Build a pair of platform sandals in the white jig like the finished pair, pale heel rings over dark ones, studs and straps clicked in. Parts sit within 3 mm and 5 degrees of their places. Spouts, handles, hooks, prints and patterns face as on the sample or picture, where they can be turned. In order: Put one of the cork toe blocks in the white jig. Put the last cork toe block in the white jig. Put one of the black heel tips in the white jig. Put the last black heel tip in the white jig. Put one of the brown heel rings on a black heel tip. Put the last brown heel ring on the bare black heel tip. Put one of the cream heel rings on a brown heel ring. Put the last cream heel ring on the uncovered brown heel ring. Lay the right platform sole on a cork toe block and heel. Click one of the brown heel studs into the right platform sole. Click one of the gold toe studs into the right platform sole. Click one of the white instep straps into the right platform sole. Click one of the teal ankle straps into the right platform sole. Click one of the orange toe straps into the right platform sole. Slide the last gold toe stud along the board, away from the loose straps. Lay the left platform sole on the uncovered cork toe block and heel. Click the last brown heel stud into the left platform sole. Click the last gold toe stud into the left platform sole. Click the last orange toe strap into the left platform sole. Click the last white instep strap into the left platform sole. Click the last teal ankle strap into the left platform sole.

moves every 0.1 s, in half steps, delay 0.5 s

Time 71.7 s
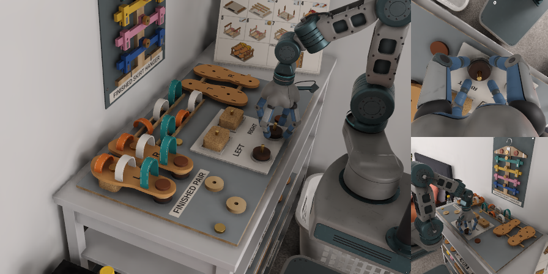C535 R564701549500600500438500422062t500459658i542500660m500540657r459500661e620594531

R500480500i498500499r502500499
R498460494i498500499r502500499
R488444471i499500499r502500499
R477440443
R463456416
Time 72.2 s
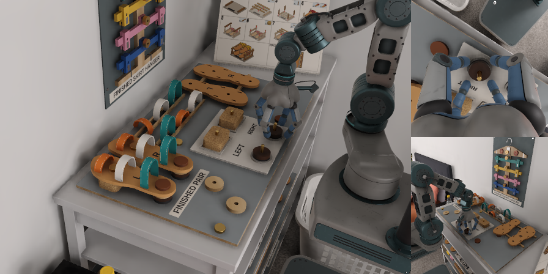C535 R564701549500600500438500422062t500459658i543500659m500540657r456500659e620594531

R456478396
R451494389
R453500387
R453502387
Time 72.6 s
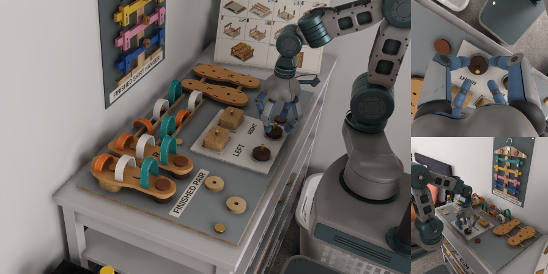C535 R563694546500600500438500422062t500459658i541500658m500540657r458500658e624594529

R453504387
R451504387
R453504389
R453504389
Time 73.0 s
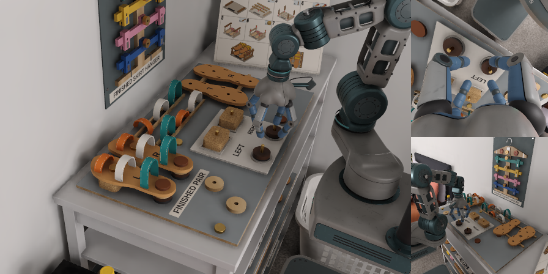C535 R554688526500600501438501422062t500459658i541500658m500540657r459500658e621594530

R453508391
R458522400e431514444
R465536416
R481542449
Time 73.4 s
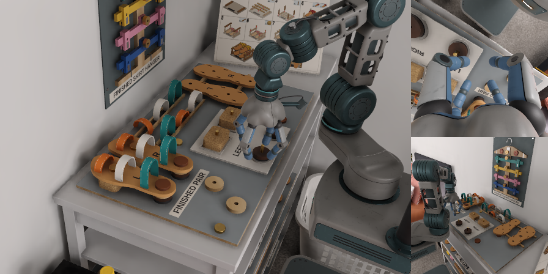C535 R544688502500600501438501422062t500459658i541500658m500540657r459500658e605594527

R488538475
R496524494
hold
R500500500498500500500
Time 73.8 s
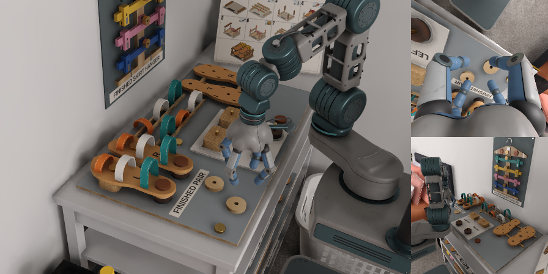C535 R534690479500600501438501422062t500459658i541500658m500540657r459500658e588595516

hold
hold
hold
hold
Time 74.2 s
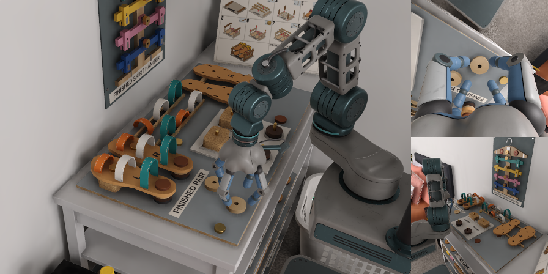C535 R531698471500600501438501422062t500459658i541500658m500540657r459500658e581598510

R500512502
R500522502
R500530500
R500530500
R500526500
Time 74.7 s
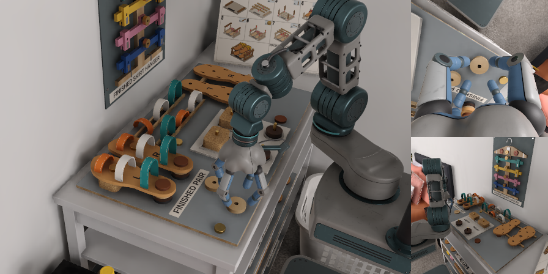C535 R531698471500600500438500422062t500459658i541500658m500540657r459500658e581597511

R500516500
R500508500
hold
hold
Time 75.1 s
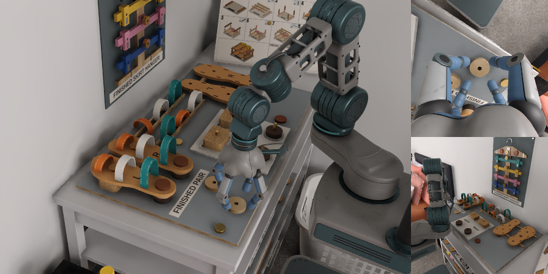C535 R531703472500600500438500422062t500459658i541500658m500540657r459500658e579599509

hold
Ri496500501r504500501
hold
hold
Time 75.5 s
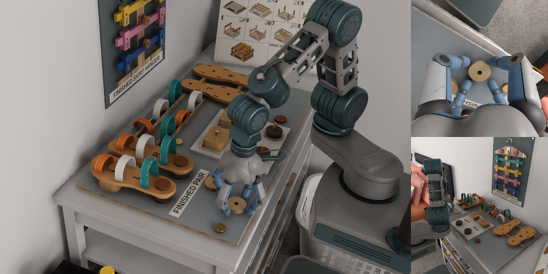C535 R531706472500600500438500422062t500459658i541500658m500540657r459500658e578599508

Ri496500501r504500501
Ri496500501r504500501
Ri496500501r504500501
Ri496500501r504500501
Ri496500501r504500501
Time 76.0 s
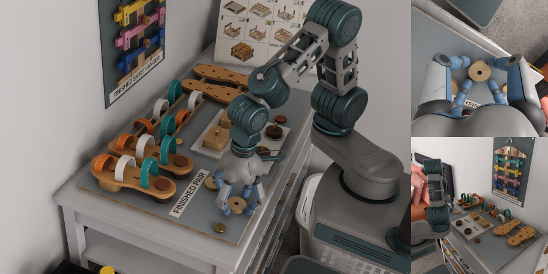C535 R531706472500600500438500422062t500459658i538500659m500540657r462500659e578599508

Ri496500501
Rr504500501
R502502500i496500501
hold
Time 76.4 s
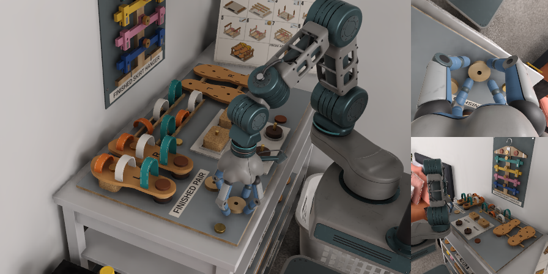C535 R531706472500600500438500422062t500459658i534500660m500540657r466500660e578599508

R502502500i495500500r505500500
R500492502i494500499r506500499
R502478506
R509462521r506500499
R518450541
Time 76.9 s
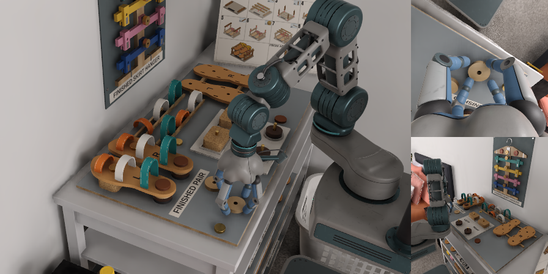C535 R531706472500600500438500422062t500459658i532500662m500540657r467500662e578599508

R530452570
R538460594
R543468608
R545470608
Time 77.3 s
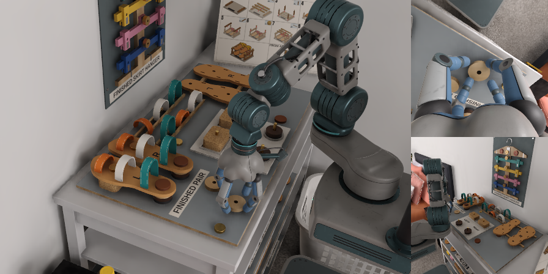C535 R531703472500600500438500422062t500459658i532500663m500540657r467500663e579598509

R545472608
R544474606
R540484596
R533496580
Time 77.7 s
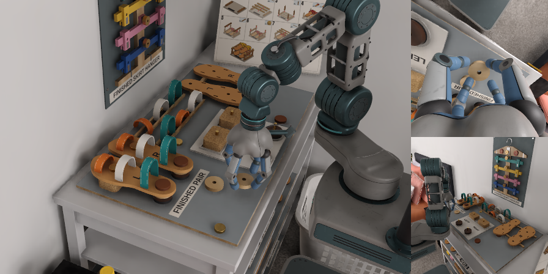C535 R538693489500600499438499422062t500459658i532500663m500540657r467500663e596594523

R519512551
R510520525502500500500
R502516508
hold
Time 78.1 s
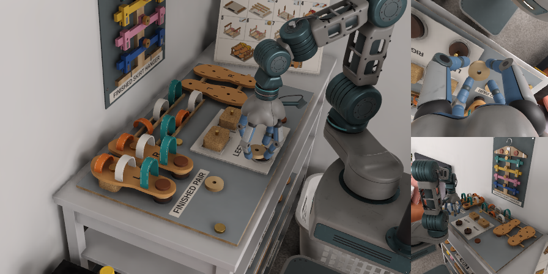C535 R547688509500600499438499422062t500459658i532500663m500540657r467500663e610594529

hold
hold
hold
hold
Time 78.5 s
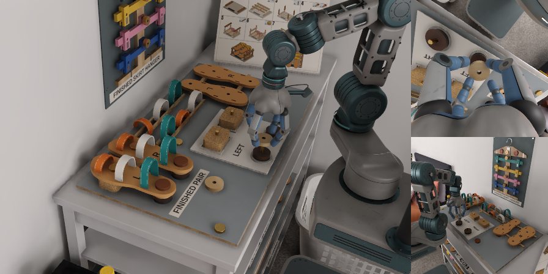C535 R552690521500600499438500422062t500459658i532500663m500540657r467500663e617594530

hold
R500504500
R502510500
R502514500
R500514500
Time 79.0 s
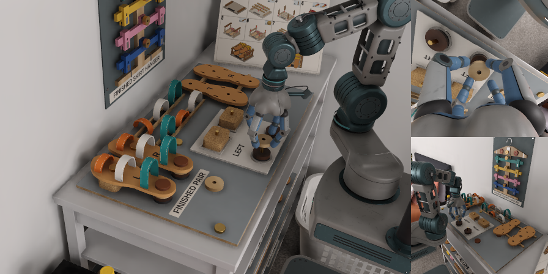C535 R552690521500600500438500422062t500459658i532500663m500540657r467500663e616594530

R500518500
R500524500
R500526500
R500524500
R500514500
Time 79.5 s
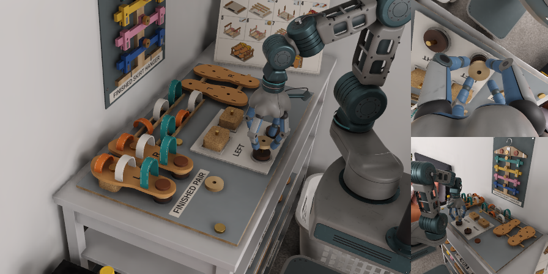C535 R552692521500600500438500422062t500459658i532500663m500540657r467500663e616594530

R500506500
hold
hold
Ri504500499r496500499
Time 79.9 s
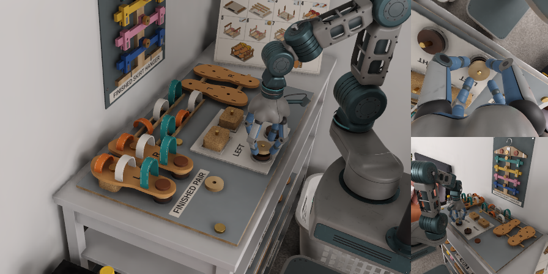C535 R552697521500600500438500422062t500459658i532500663m500540657r467500663e613594529

hold
hold
Ri504500499r496500499
Ri504500499r496500499
Ri504500499r496500499
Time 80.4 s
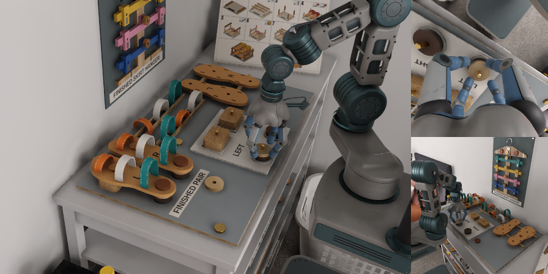C535 R552698521500600500438500422062t500459658i532500663m500540657r467500663e612594529

Ri504500499r496500499
Ri504500499r496500499
Ri504500499r496500499
Ri503500499r497500499
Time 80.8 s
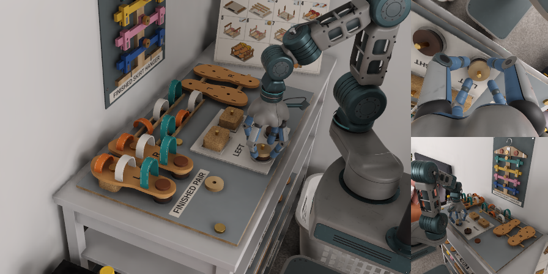C535 R552699521500600500438500422062t500459658i536500661m500540657r462500662e612594529

Rr499500499
Ri500500499r500500499
R500496500i497500498r504500498
R500480500
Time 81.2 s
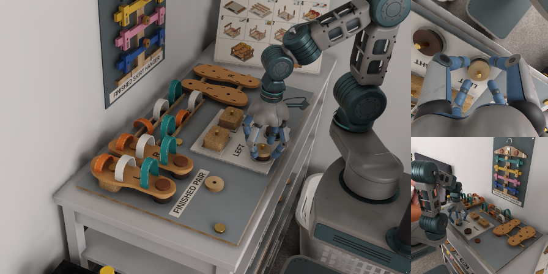C535 R552699521500600500438500422062t500459658i541500660m500540657r458500661e612594529

R496464496
R472454476500504500500r501500499
R445456453500510500500
R424472434500516500500
R415492425500520500500
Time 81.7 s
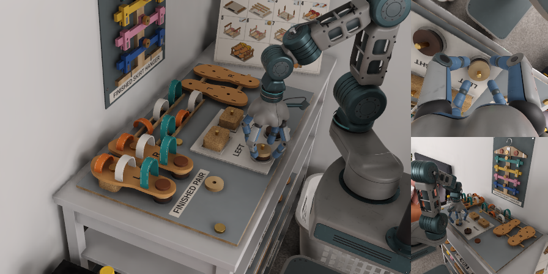C535 R552698521500600500438500422062t500459658i542500659m500540657r457500659e612594529

R411502421500522500500
R411508421500522500500
R420522429500520500500
R432538440500514502500e424522463
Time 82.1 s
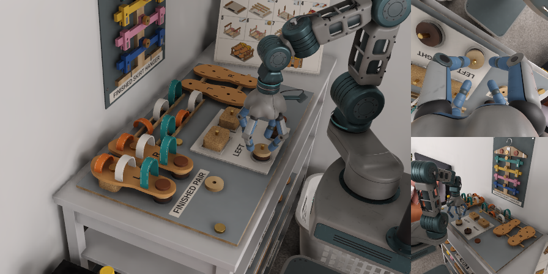C535 R546690516500600500435500424062t500459658i540500657m500540657r460500657e611594529

R458542462500508502500
R483538485
R494522496
hold
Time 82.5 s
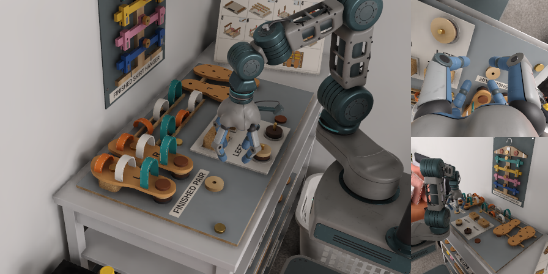C535 R528689500501600500424501435062t500459658i540500657m500540657r460500657e590595522

hold
hold
hold
hold
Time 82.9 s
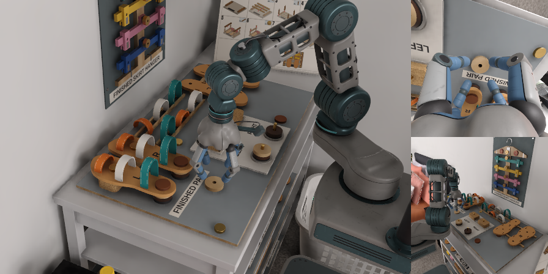C535 R518698491501600501419501441062t500459658i540500657m500540657r460500657e576599515

hold
R500512500
R500522500
R500530498
R500530498
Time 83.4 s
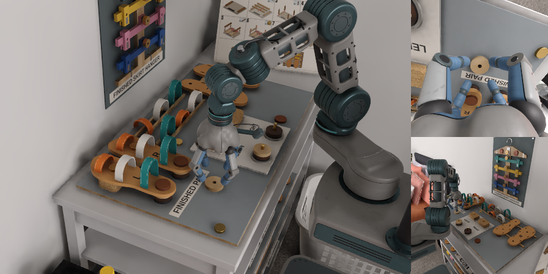C535 R518698491500600501420500440062t500459658i540500657m500540657r460500657e576599515

R500526500
R500518500
R500508500498500500500
R500502500
